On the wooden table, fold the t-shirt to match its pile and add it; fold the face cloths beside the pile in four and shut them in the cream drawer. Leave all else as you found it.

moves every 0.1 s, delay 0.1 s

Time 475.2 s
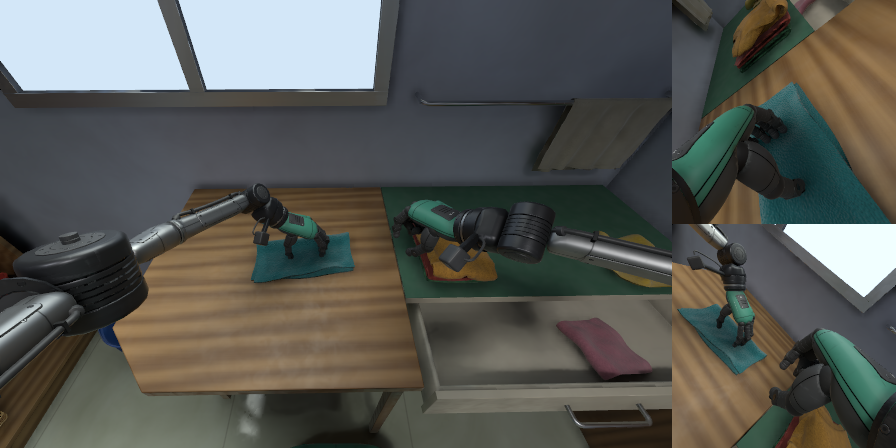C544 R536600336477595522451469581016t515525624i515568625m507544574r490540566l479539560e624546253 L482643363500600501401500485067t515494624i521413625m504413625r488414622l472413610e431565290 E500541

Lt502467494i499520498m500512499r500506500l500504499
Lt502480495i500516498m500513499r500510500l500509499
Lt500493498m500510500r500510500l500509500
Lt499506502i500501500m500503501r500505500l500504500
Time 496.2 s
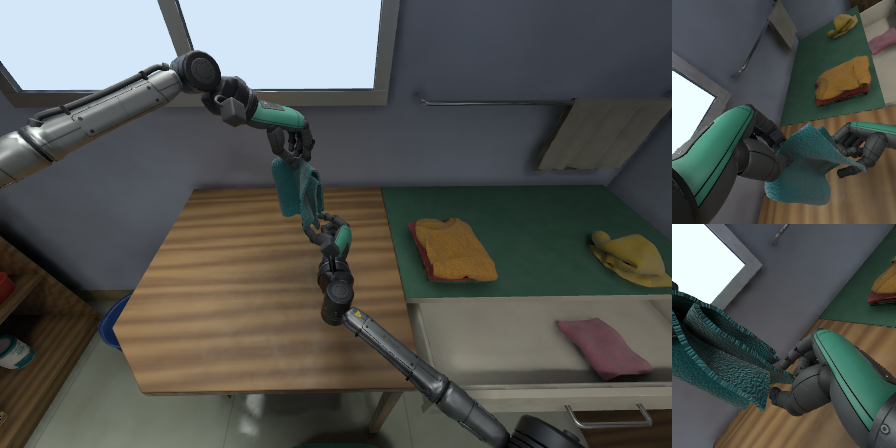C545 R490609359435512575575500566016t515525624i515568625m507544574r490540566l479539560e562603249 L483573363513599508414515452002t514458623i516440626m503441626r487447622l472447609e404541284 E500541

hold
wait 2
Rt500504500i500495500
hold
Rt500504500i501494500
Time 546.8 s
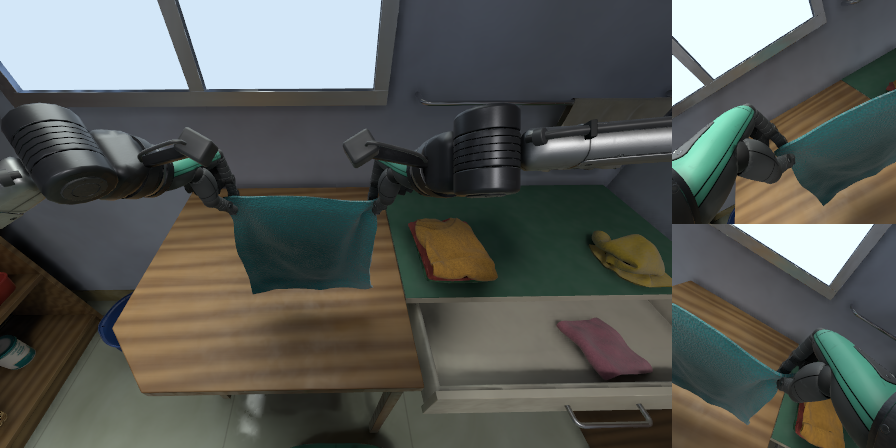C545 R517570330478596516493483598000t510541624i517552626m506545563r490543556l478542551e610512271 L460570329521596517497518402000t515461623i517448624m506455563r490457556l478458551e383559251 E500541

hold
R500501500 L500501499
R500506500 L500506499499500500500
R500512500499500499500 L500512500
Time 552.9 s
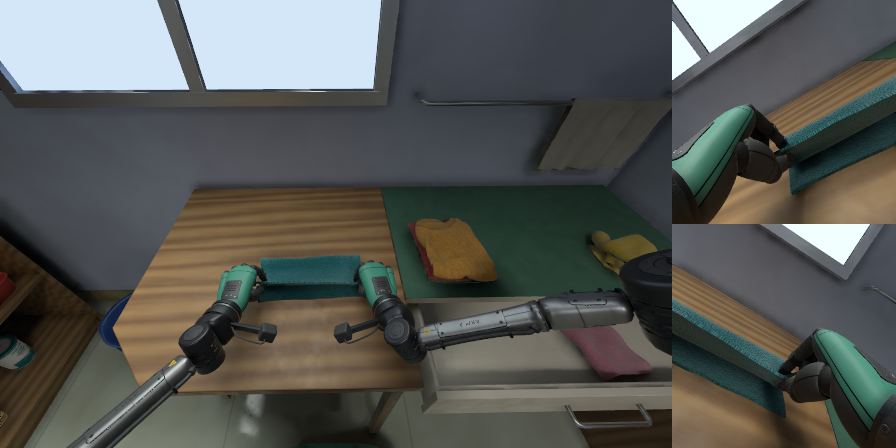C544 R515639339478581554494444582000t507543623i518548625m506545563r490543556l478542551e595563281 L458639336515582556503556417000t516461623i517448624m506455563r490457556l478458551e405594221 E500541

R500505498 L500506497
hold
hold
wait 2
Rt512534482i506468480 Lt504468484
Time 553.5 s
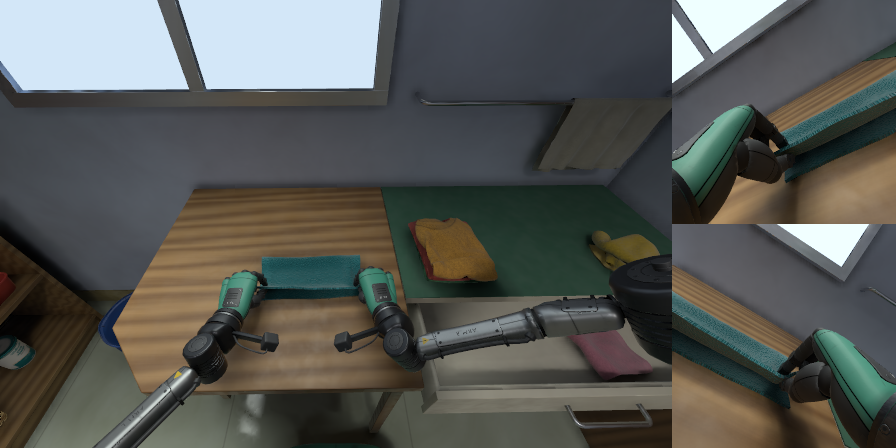C545 R515641338478580556494442581000t507543623i518548625m506545563r490543556l478542551e594565281 L458641335515580558504558419000t516461623i517448624m506455563r490457556l478458551e409597217 E500541

Rt511524489i504478488m500499503r500499502l500499501 Lt502476489i504522488m500500502r500501502l500501501
Rt509504498i500498498m500499506r500499504l501499503 Lt501494497i501504497m500501504r500501504l501501503
Rt508489501i497515501m500499510r500496507l501498507 Lt499507501i498490501m500503508r500503507l501502507
Rt509487502i497516501m500500509r500498508l500498505 Lt499509501i498489501m500501509r500502508l500501505
Rt511486502i497517501l500499502 Lt499510501i498489501l500501503
Rt505493501i499508500l500500502 Lt500505501i499495501r500500502l500500502
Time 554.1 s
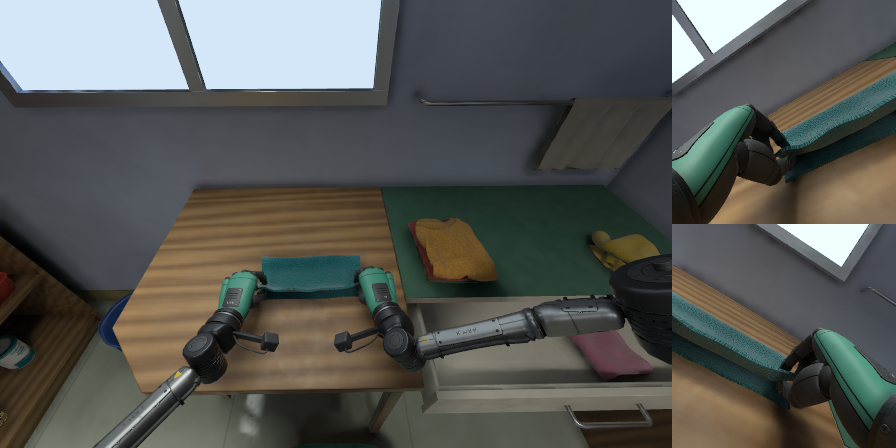C545 R515641338478580556494442581001t512535624i516558625m507543572r490540563l479540557e594565281 L458641335515580558504558419002t515466624i516441625m506458571r490460563l479461556e409597217 E500541

Rt501499500i500501500 Lt500501500i500499500m500500501r500500501
Rt499499500i500501500r500500501 Lt500502500i500498500m500500501
Rt498498500i500502500l500500501 Lt500503500i500497500l500500501
hold
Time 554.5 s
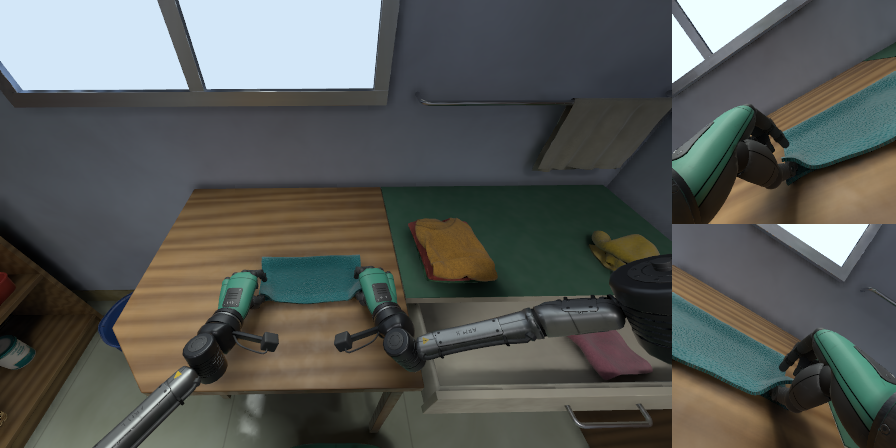C545 R515641338478580556494442581011t516529624i515565625m507544574r490540566l478540558e594565281 L458641335515580558504558419010t515471624i515435625m506457574r490460566l478461558e409597217 E500541

Rl501500501 Ll501500501
hold
Lt500502500
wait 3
R502499490500501500500t500499500 L499498490t501502501i500499500
R505497481t500498500i500501500 L497496481501501501500t501503501i500498500
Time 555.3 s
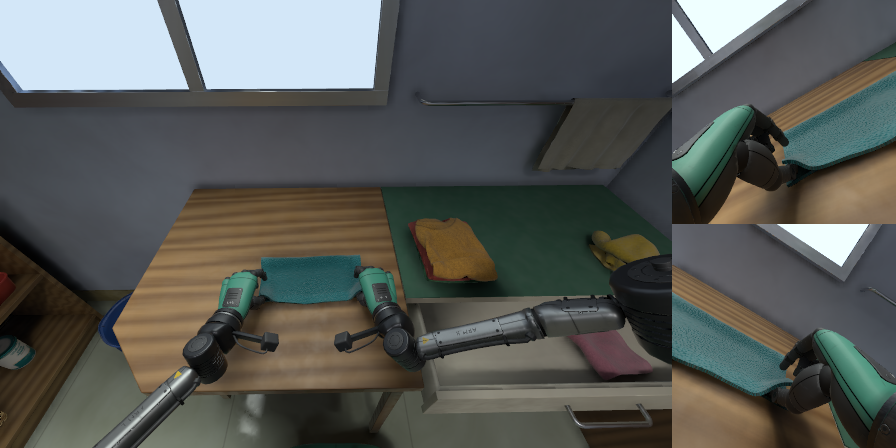C545 R515641338478580556494442581013t515527624i515567625m507544574r490540566l479540559e594565281 L458641335515580558504558419014t515473624i515433626m506456574r490460566l479461559e409597217 E500541

R508493479500499500500 L496492480499503501500
R509490482498498499500e514490495 L494489486497505501500t500501500
R509487489496496498500i500501500 L493486494494507501500
R508483494495495498500t500499500 L491483499491510502500
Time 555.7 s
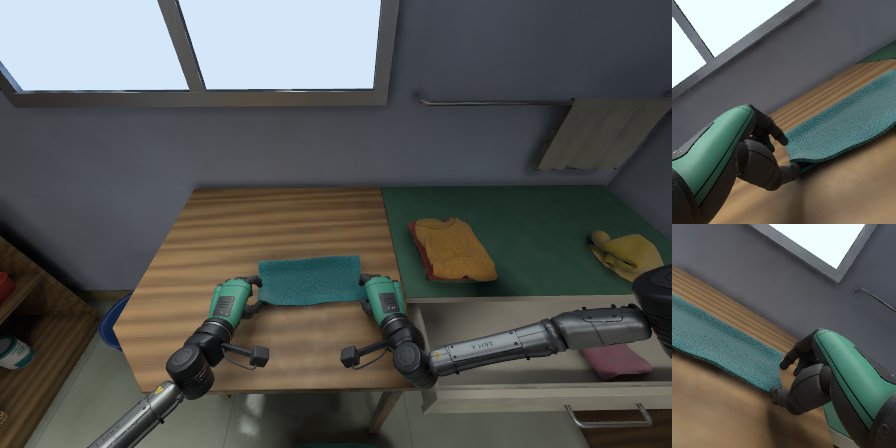C544 R518639331478580556493442581015t515525624i515568625m507544574r490540566l479540559e599563278 L457638329516581557501557418017t516476625i515432626m506456574r490460566l479461559e403592212 E500541

R509480497494494498500 L490480501490511502500
R509478498494494498500 L490479501489511502500
R510477498495494498500 L492479501490512503500
R511476500496494498500e522482482 L494480501491512504500
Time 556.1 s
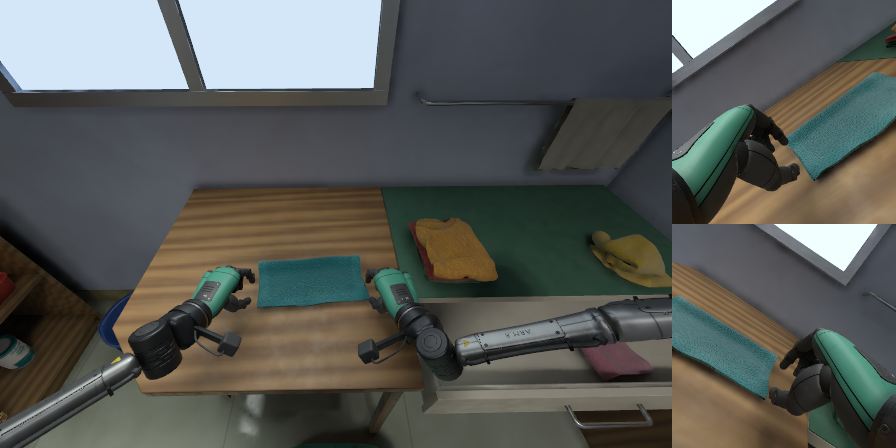C545 R522630327477586546484450585016t515525624i515569625m507544574r490540566l479540559e607554275 L453630327521589541485544412017t516476625i515431626m506456574r490460566l479461559e385574224 E500541

R512477501496494498500e522485479 L495481502493513504500
R512477502497494498500 L495482504494514504500
R513477502498494498500 L496483506495514504500
R513476503498494498500 L496483507495513504500
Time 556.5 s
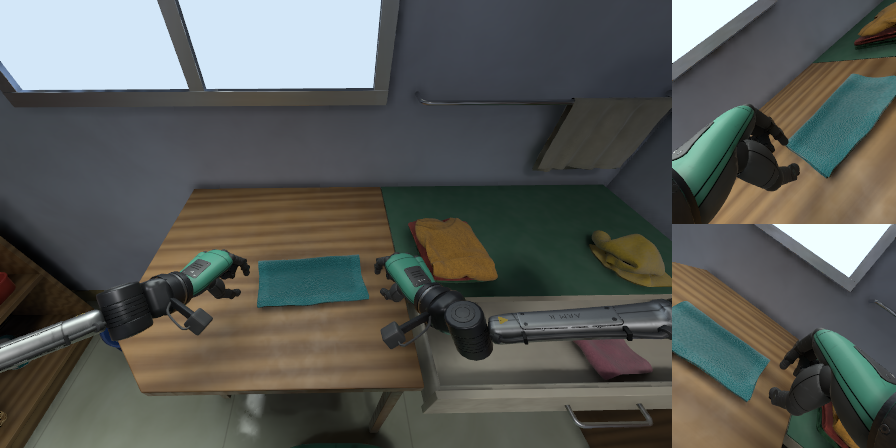C545 R527620327476589540475455586017t515524624i515569625m507544574r490540566l479540559e616546267 L450623327522594527465533412017t516476625i515431626m506456574r490460566l479461559e377556235 E500541

R514476504497495498500 L496483508495513504500
R515475505497495498500 L498483509496514504500
R515475506498494498500 L499484511496514504500
R515475507498494498500 L500485511495514504500
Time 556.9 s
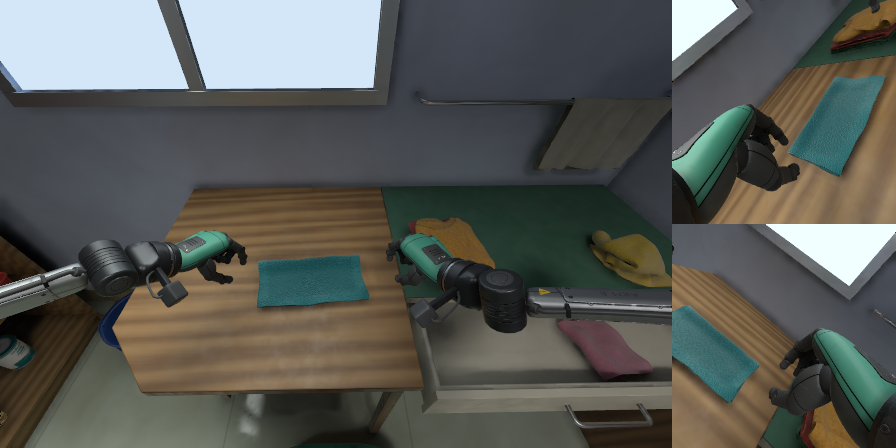C545 R533610329476591534467459585017t515524624i515569625m507544574r490540566l479540559e622539259 L449616331520597517447525419017t516476625i515431626m506456574r490460566l479461559e376549240 E500541

R513479506498496499500 L501487509496512503500
R509484505499497499500e505495488 L501490506498509502500
R505492502e503501492 L501495503
L500498501499501500500
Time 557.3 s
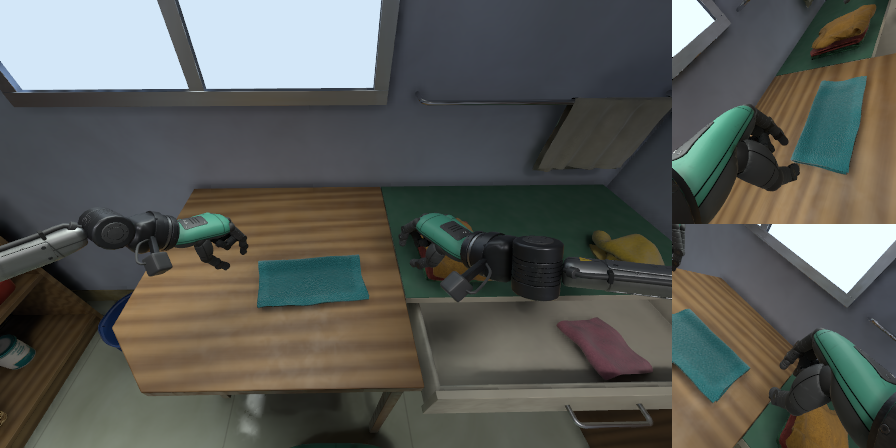C545 R538601331476592531460462583017t515524624i515569625m507544574r490540566l479540559e625534252 L449611334517598509432518429017t516476625i515431626m506456574r490460566l479461559e378550245 E500541

hold
hold
hold
hold
Lt499501500i500498501
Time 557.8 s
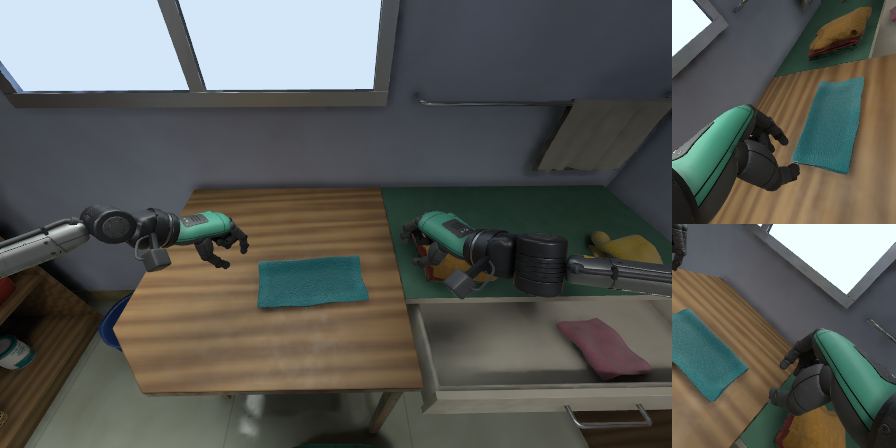C544 R539601331476592530460462583017t515524624i515569625m507544574r490540566l479540559e626535251 L449611335517598508432517429017t516476625i515431626m506456574r490460566l479461559e378550246 E500541

Lt499508501i500489502m499499511r500501505l500501501
Lt499521501i500476501m498491531r499498527l501503515
Lt500529500i504471499m497462547r496472551l499491538
Lt501528497i504476497m498441538r497440549l493459547
Li505486497m500447519r499441528l490437529
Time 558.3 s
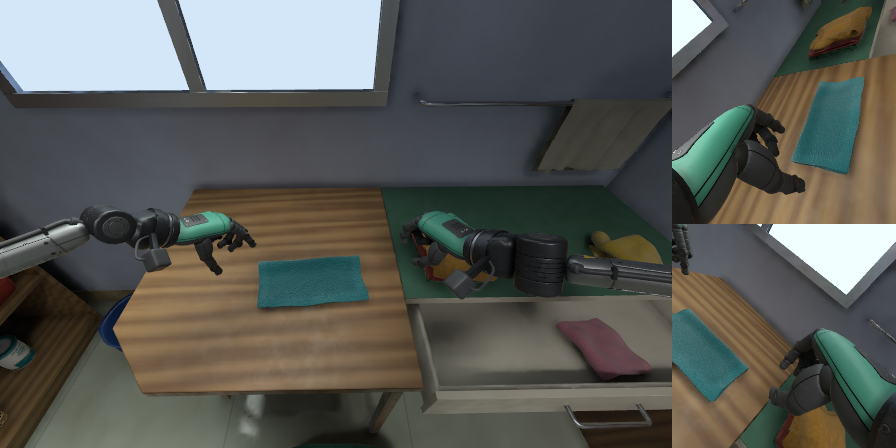C544 R539601331476592531460462583017t515524624i515569625m507544574r490540566l479540559e626535251 L449611335517598508432517429065t515500626i517404627m504436616r488449607l479460587e378550246 E500541

Lt500508498m501475502r500459505l492445505
Lm501490499l498471493
Lr500492498l501489495
hold
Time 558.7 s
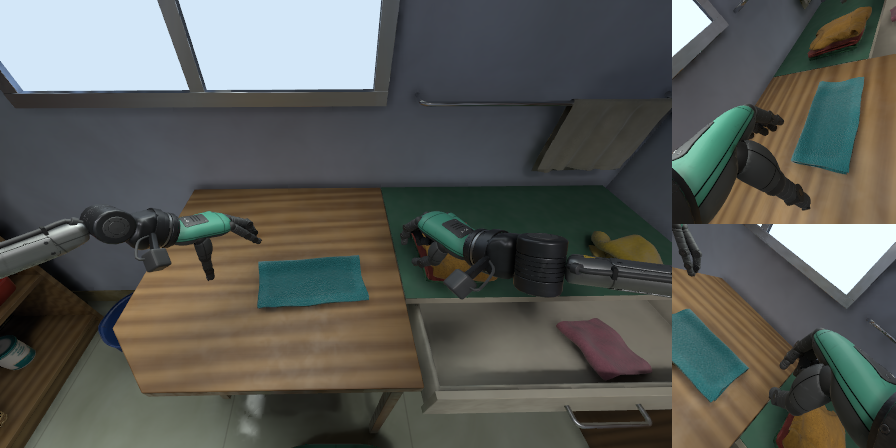C544 R539601331476592531460462583017t515524624i515569625m507544574r490540566l479540559e626535251 L449611335517598508432517429096t515512623i521395625m504397625r487397622l470399604e378550246 E500541

L503501501500502501500t500498500i500501500m500502500r500501500l501500500
L509503503500505501500r500502500
L516506506500509502500t500494501i500505501m500505500r500505500l500503502
L521509508501512503500t500493502i500499500m500501500r500505500
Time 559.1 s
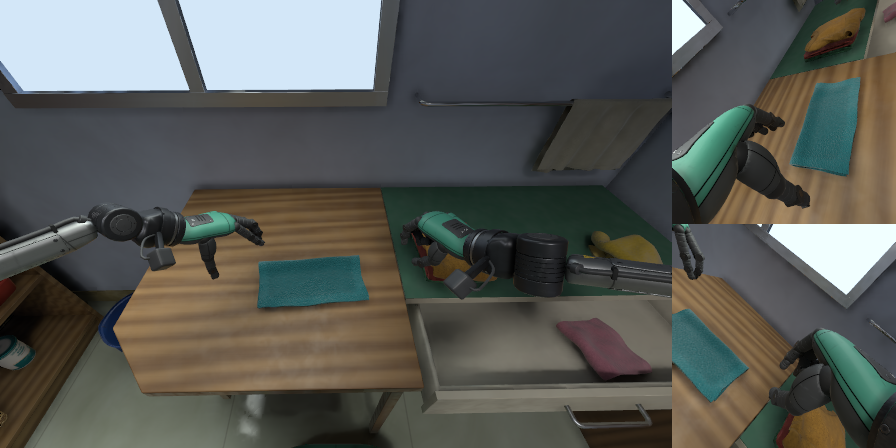C544 R539601331476592531460462583017t515524624i515569625m507544574r490540566l479540559e626535251 L450611335517598507429517432096t515510623i521399626m504396625r487395622l472397603e379552248 E500541

L523510508501514504500t500484503i500502501m500503501r500506500l500504502e514513524
L523511508500514504500t500495500i500498498m500505500
L523511508500514504500t500498499i500505499m500510500r500505500l501506503
L523512507500514503500t500502499i500507499m500509500r500505500l501506503
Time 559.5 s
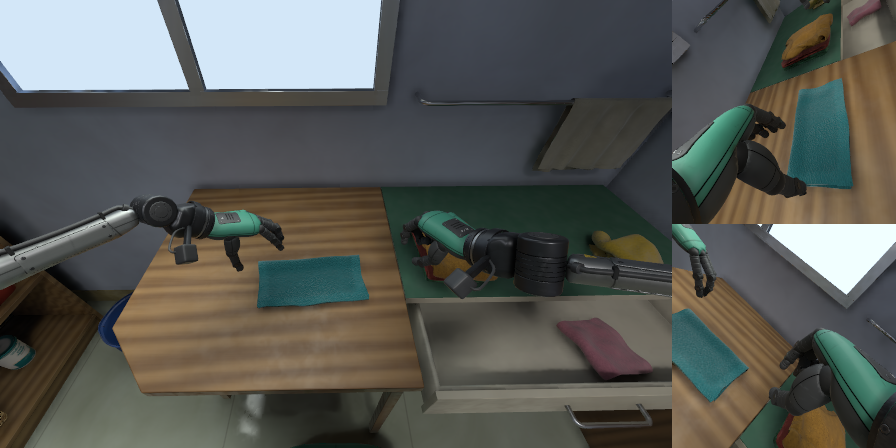C545 R539600331476592531460462583017t515524624i515569625m507544574r490540566l479540559e626535251 L461616339512599504415512449082t515499625i521403626m504401625r488402622l472402605e385558257 E500541

L523512506501513503500t500497500i500504500m500505500r500505500l500506503
L523512506501512503500t500495500i500504500m500504500r500505500
L523513507500511503500t500492501i500503501m500502500r500504500
L524514507500511503500t501481500i500510501m500505500
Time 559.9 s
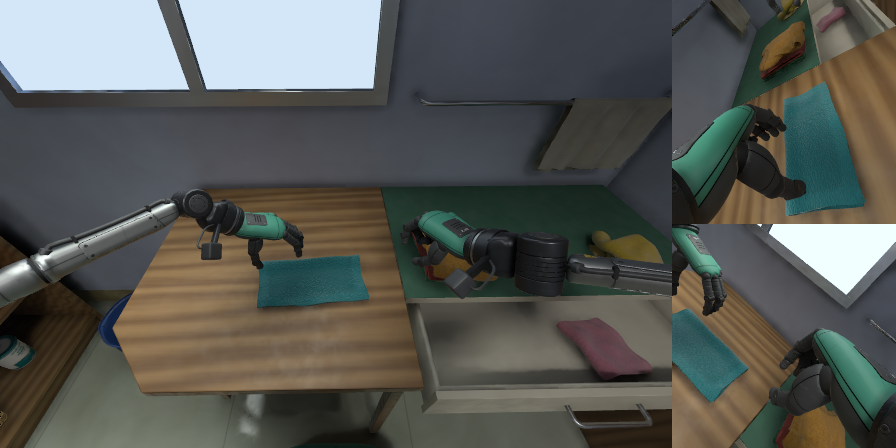C544 R539600331476592531460462583017t515524624i515569625m507544574r490540566l479540559e626535251 L471622342508600503406509467073t515496625i521409626m505409625r488408622l472409608e394563267 E500541

L525514506500510502500t500499500i501500500m499500500
L525514506500510502500t500491499i500504499m500504499
L522516505500510502500t499510499i500496499m500499500
L518517504500510502500m500499500
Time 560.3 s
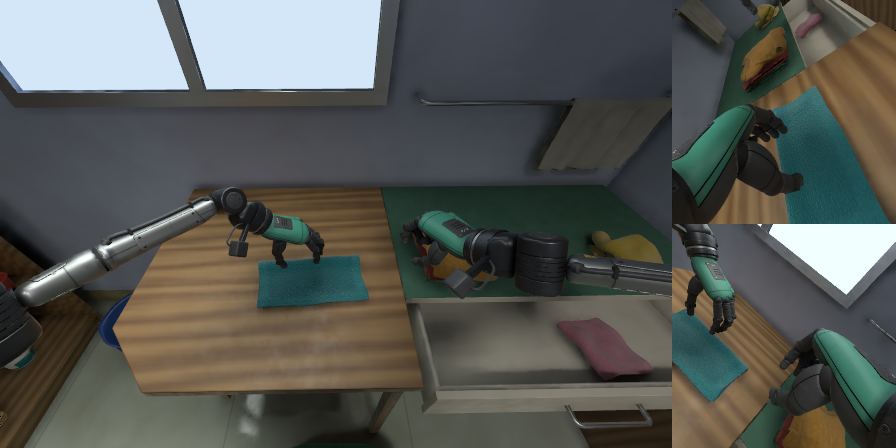C545 R539600331476592531460462583017t515524624i515569625m507544574r490540566l479540559e626535251 L480627344505600501402505480062t515488625i521413626m504411625r488410622l472409608e405568275 E500541

L513519503500508502500
L509521502500504501500
L506521501500501500500
L503517500e508504502
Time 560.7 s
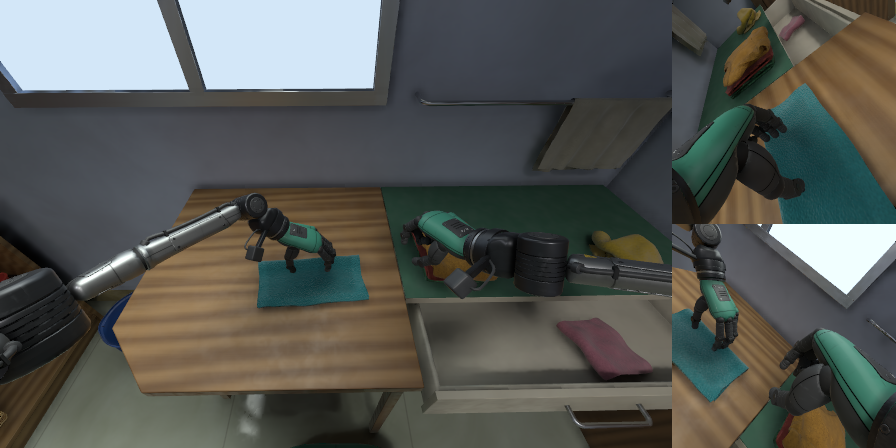C545 R539600331476592531460462583017t515524624i515569625m507544574r490540566l479540559e626535251 L486636346503600500400503492070t515495624i521411625m504411625r488410622l472409608e414571279 E500541

L501511500e504501501
L499505500
hold
L500500500
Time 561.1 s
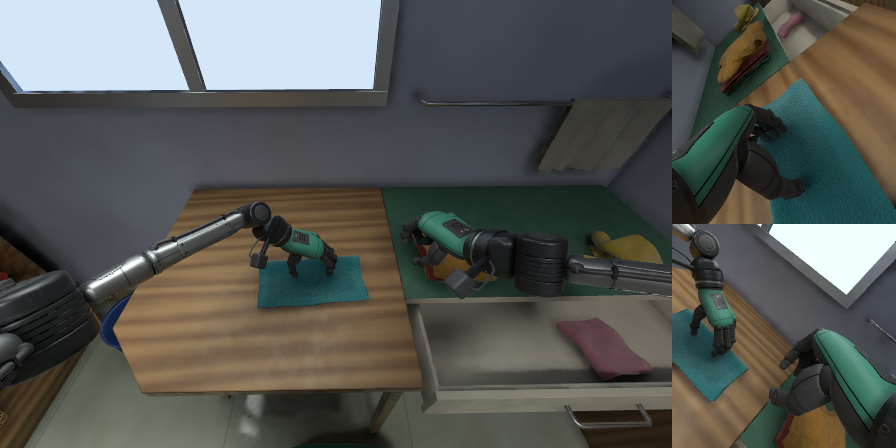C544 R539601331476592531460462583017t515524624i515569625m507544574r490540566l479540559e626535251 L487641346503600500400503492070t515495624i521411625m504411625r488410622l472409608e416573280 E500541

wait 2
L500500500
L500502500
L500504500
L500504500
L500503500
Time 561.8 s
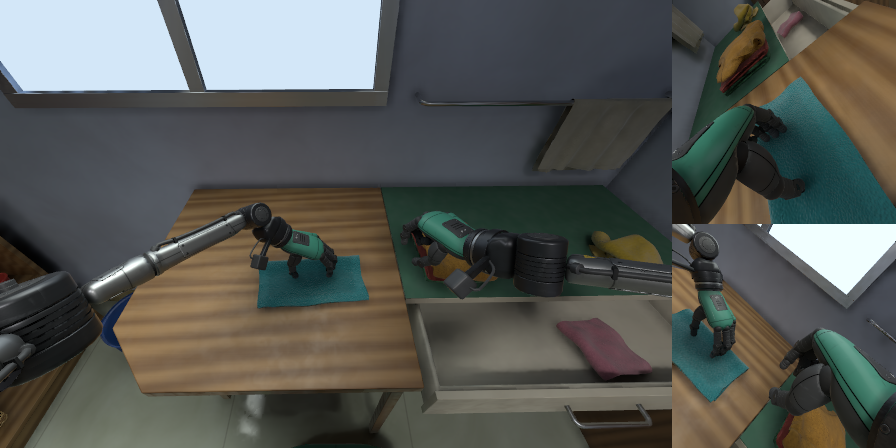C544 R539601331476592531460462583017t515524624i515569625m507544574r490540566l479540559e626535251 L487642346503600500400503492070t515495624i521411625m504411625r488410622l472409608e417573280 E500541

L500503499
L500504499
L500505500
hold
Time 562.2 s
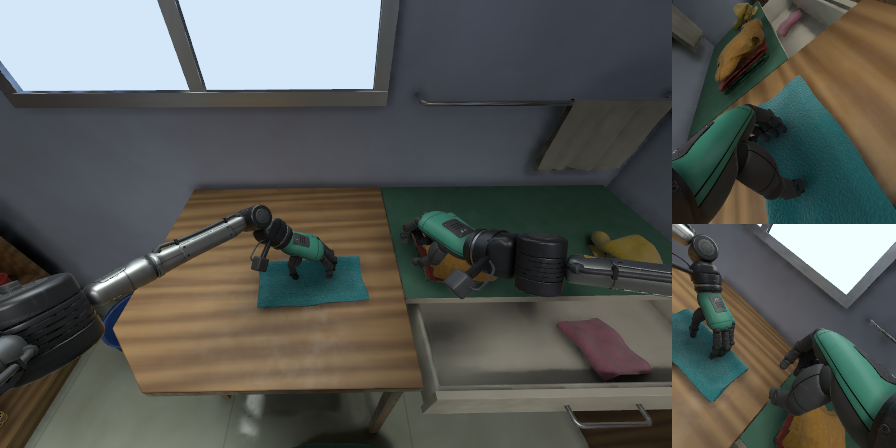C544 R539601331476592531460462583017t515524624i515569625m507544574r490540566l479540559e626535251 L487644346503600501400503491070t514496624i521411625m504411625r488410622l472409608e417574280 E500541

hold
hold
Lt501500501
L499504499t501496500i500501500m500501500r500505500l501504501
L498504499t501488500i500505500m500503500r500506500l501506501
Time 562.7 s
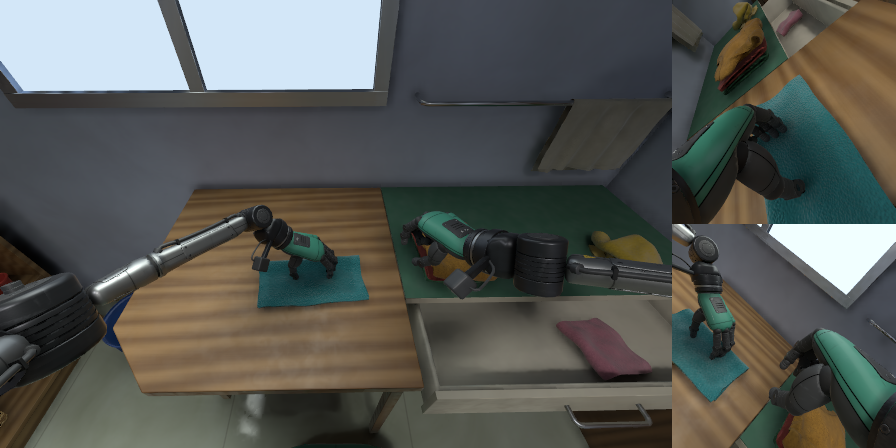C544 R539601331476592531460462583017t515524624i515569625m507544574r490540566l479540559e626535252 L487644346503600501400503492070t515496624i521411625m504411625r488410622l472409609e418574280 E500541

L497504499t501476498i500511500m500506500
L496504499t502464494i500518499m500510499r500503500
Lt503463491i500521497m500513498r500505500l500504500
L497504499t502477494i500517498m500513499r500510500l500509500
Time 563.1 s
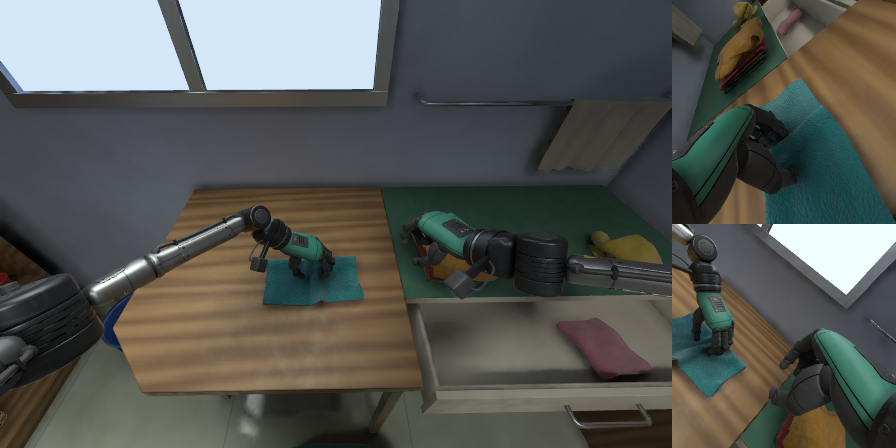C544 R539601331476592531460462583017t515524624i515569625m507544574r490540566l479540559e626535252 L486644346503600501400503491034t516470622i521423625m504419624r488416622l473415610e417574280 E500541

L496503499t501493498i500509498m500508499r500508500
L496503499t499510504i500499501m500501501r500502500l499502500
L496503499t498521505i500494501m500497501
L495503499t498524505i500492501m500496501r500498500l500497500
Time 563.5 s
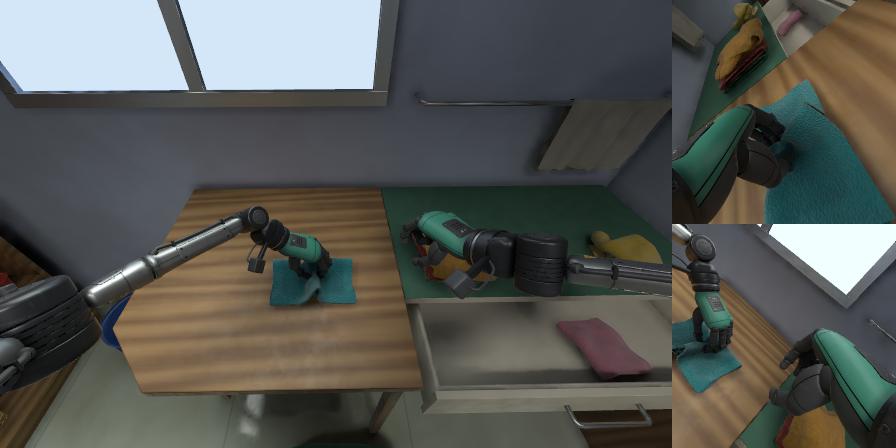C544 R539601331476592531460462583017t515524624i515569625m507544574r490540566l479540559e626535251 L485644346504600501400504492019t517462620i521430624m504426624r488424622l472422610e417574279 E500541

L495503499t499519503i500495501m500499501r500501500l500501500
L496504499t499515502i500496501m500501501
L496505499t500504502i500501501m500504501r500504500l500503500
L495505499t501496500i500502500m500501500r500505500l500505500
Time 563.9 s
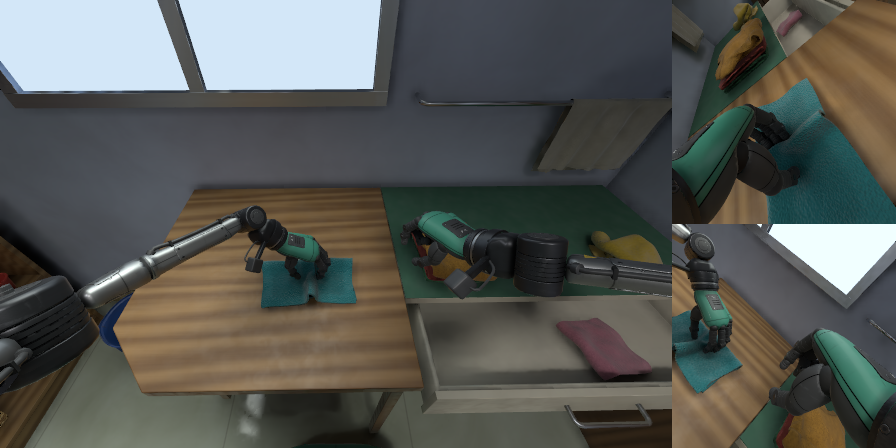C544 R539601331476592531460462583017t515524624i515569625m507544574r490540566l479540559e626535252 L484644346504600501400504492041t515481624i521425625m504423625r488424622l472422610e416574279 E500541

L494505499t502483497i500508499m500503499r500505500
L494506499t503471491i500515496m500507497r500504500l500504500
L496505498t504466488i500519495m500510498r500503500
L496504498i500516495m500509498r500504500l500504500
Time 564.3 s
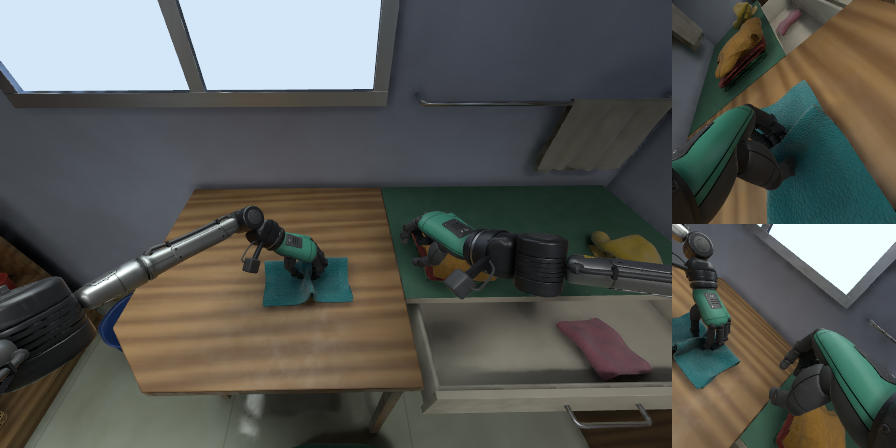C544 R539601331476592531460462583017t515524624i515569625m507544574r490540566l479540559e626535252 L483644346503600501400503492022t516466621i521432625m504427624r488429622l472427610e415574279 E500541

L496503499t502483493i500514496m500508499r500504500l500504500
L496504499t502483492i499515496m500508499r500505500l500505500
L495504499t502482492i499516496m500508499r500504500l500504500
L495505499t502481491i499517495m500508498r500504500l501504500
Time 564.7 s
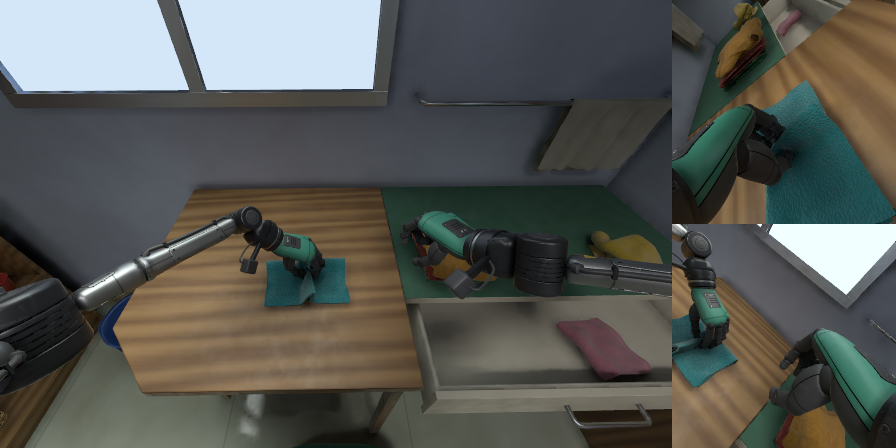C544 R539601331476592531460462583017t515524624i515569625m507544574r490540566l479540559e626535252 L482644346504600501400504492008t516457620i521435624m504433624r488434622l472432610e415574278 E500541

L495505499t503480490i500518495m500509498r500504500l501503500
L494505499t503479490r500504500l500503500
L494506499i499518494
L494506499t503478489i499519493m500509497r500504500l500502500
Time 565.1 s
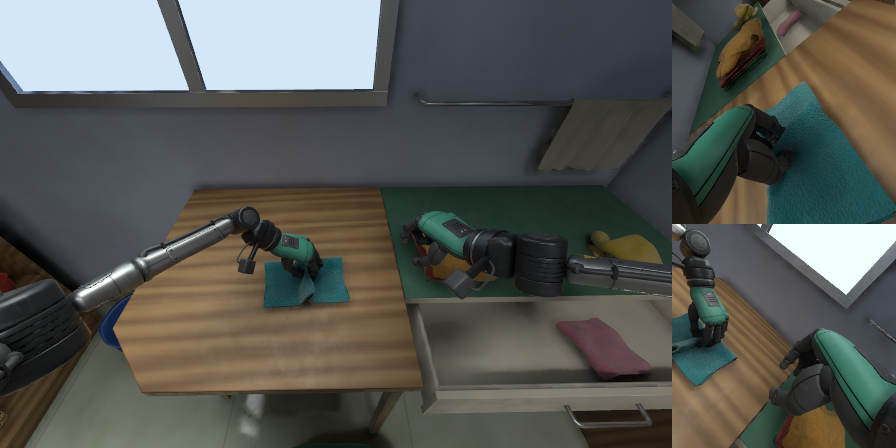C544 R539601331476592531460462583017t515524624i515569625m507544574r490540566l479540559e626535252 L481644346504600501400504492007t517457620i521436625m504434624r488437622l472436610e414574278 E500541

L494506499t503478488m501510497l500502500
Lm501510497
L496505499r500503499
Li499520493
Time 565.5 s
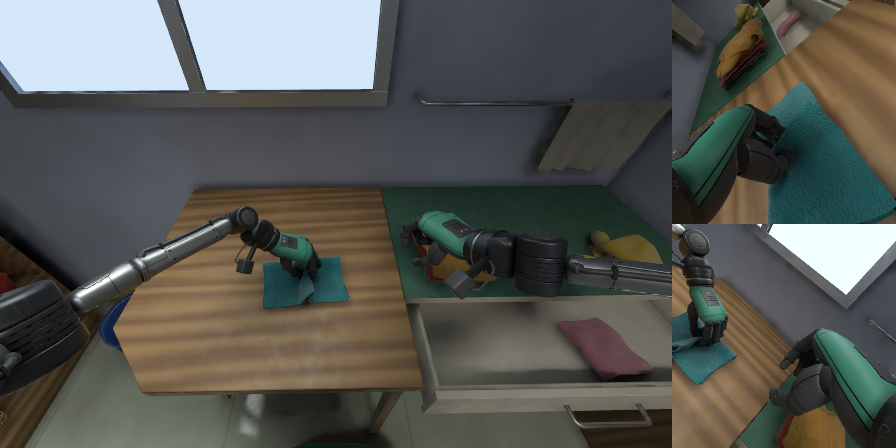C544 R539601331476592531460462583017t515524624i515569625m507544574r490540566l479540559e626535252 L480644346504600501400504492006t517456621i521436625m504435625r487438623l472438610e414574277 E500541

Lt502477488
hold
Lm500510497l500501500
Lr500503499
hold
L499498500i499520493
L498494500
